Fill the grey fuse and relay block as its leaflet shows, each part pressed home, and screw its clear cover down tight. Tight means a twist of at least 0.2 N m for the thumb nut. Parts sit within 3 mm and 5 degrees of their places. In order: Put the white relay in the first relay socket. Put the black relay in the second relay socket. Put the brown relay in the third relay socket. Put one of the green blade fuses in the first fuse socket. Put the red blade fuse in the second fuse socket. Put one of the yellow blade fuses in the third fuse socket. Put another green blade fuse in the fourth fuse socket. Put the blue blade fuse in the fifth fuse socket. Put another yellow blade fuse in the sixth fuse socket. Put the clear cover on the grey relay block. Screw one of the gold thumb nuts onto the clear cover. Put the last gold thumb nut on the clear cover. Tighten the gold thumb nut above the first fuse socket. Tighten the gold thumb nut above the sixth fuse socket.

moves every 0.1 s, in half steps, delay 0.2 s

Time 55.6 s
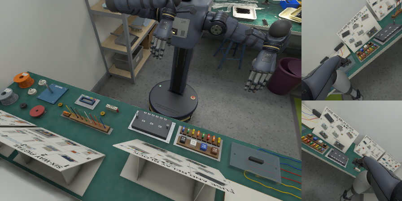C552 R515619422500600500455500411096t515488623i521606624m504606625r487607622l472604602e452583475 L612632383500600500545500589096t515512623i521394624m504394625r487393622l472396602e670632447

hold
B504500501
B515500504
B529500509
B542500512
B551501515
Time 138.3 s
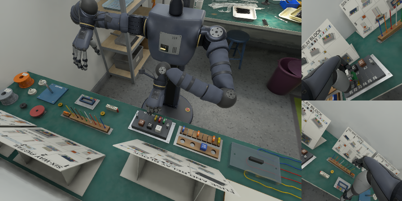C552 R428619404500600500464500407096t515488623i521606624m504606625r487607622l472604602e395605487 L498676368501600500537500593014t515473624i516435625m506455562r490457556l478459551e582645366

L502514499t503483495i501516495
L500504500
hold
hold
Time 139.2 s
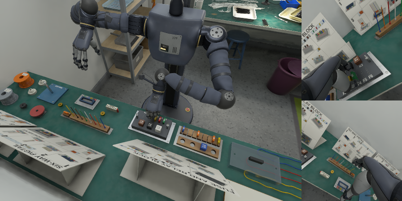C552 R428619404500600500464500407096t515488623i521606624m504606625r487607622l472604602e395605487 L498681368500600500537500593013t517473624i515435625m506455562r490457556l478459551e584647367

L500508500
L500510500t500483495
L500508500
L500508500
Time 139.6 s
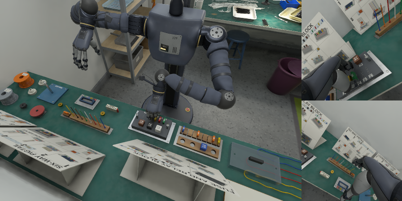C552 R428619404500600500464500407096t515488623i521606624m504606625r487607622l472604602e395605487 L498682367501600499538501592013t516473624i515435625m506455562r490457556l478459551e584648367

hold
hold
Lt502479494i504520493m500500501
L500506500t504468487i506532486r500500501
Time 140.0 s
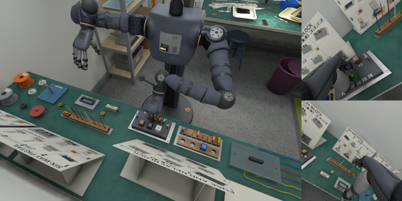C552 R428619404500600500464500407096t515488623i521606624m504606625r487607622l472604602e395605487 L498683367501600499538501592013t515473624i515435625m506455562r490457556l478459551e584648367

L500508500t504462483i507537482
L502510501t504462483r499500500
L502512501
L500514500i507537481
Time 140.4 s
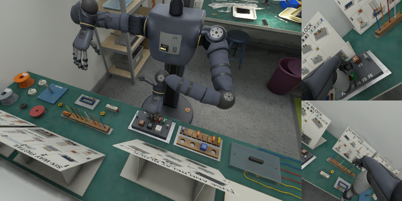C552 R428619404500600500464500407096t515488623i521606624m504606625r487607622l472604602e395605487 L498683367501600499538501592012t516472624i516435625m506455563r490457556l478459551e584648367

L500516500
L500518500
L500520500
L502524499
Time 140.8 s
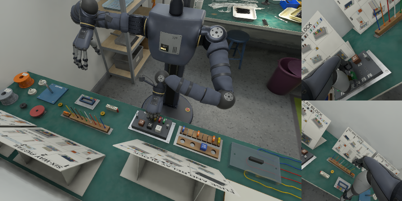C552 R428618405500600500464500407096t515488623i521606624m504606625r487607622l472604602e395605487 L498684368501600498538501592012t515472624i515435625m506455563r489457556l478459551e584649367

L502526499
L500524500
L500520500
hold
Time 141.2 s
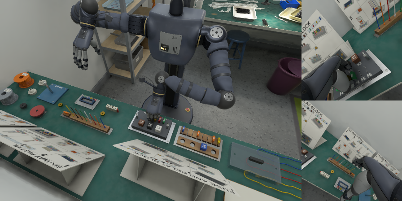C552 R428618405500600500464500407096t515488623i521606624m504606625r487607622l472604602e395605487 L498685368500600498538502592012t515472624i515435625m506455563r489457556l478459551e584650368

hold
L500508500
L502498501
L500498500
L500498500t503471489i505529488
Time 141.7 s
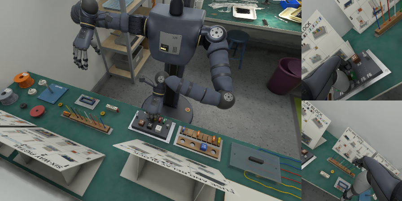C552 R428619404500600500464500407096t515488623i521606624m504606625r487607622l472604602e395605487 L498685367501600499538501593012t515472624i515435625m506455563r489457556l478459551e584649367

Lt501489497i502510497
Lt500501500i500499500
Lt499502500i498498500
Lt499503500i499497500
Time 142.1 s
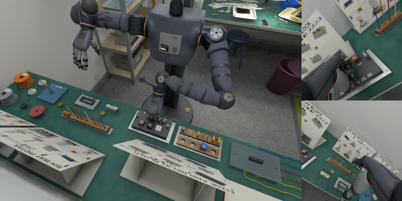C552 R428618404500600500464500407096t515488623i521606624m504606625r487607622l472604602e395605487 L499685367501600499538501593014t516474624i516434625m506455563r489457556l478459551e584649367

Lt500503500i500497500
Lt500503500i500497500
Lm500501504r500501502l500501502
Lm500502507r500500504l500501503
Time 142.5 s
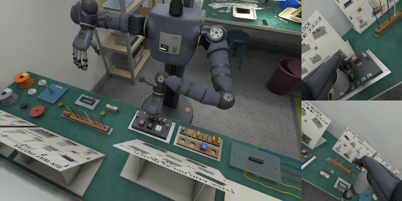C552 R428618404500600500464500407096t515488623i521606624m504606625r487607622l472604602e395605487 L498685368501600499538500592020t515477624i515430625m506455563r489457556l478459551e584649367

Lm500502508r500501504l501503504
Lm500500506r501503505l501501505
Lm500501503r501503504
Lm500500502r500501505l500499503
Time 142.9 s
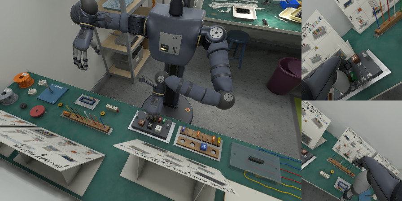C552 R428619404500600500464500407096t515488623i521606624m504606625r487607622l472604602e395605487 L498685367501600499538500592020t515478624i515429625m506457571r490459561l478461556e584649367

Lm500500502l500500502
hold
L500496500
L500476500l501500501
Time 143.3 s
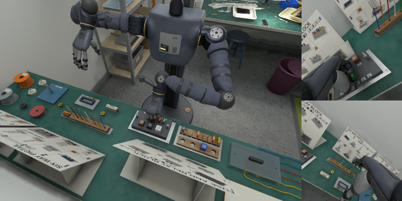C552 R428619404500600500464500407096t515488623i521606624m504606625r487607622l472604602e395605487 L498685367501600499538500592020t515478624i515429625m506457574r490460566l478461559e584649367

L502454501
L511442497e504466486
L525440490t500503500i500496500
L551458481
